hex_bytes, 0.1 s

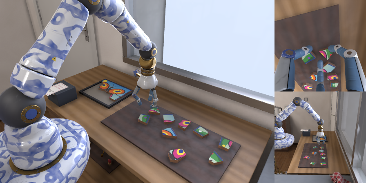R 39 513 772, 0 100 1, 100 0 9, 51, tips 0 -33 146, 29 17 146, -29 17 146. Base. Camera 576, -1 51 86, 100 2 0

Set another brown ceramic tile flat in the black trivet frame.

6EB8E77FE8057F6689A4A800800800800800800800800800800800800
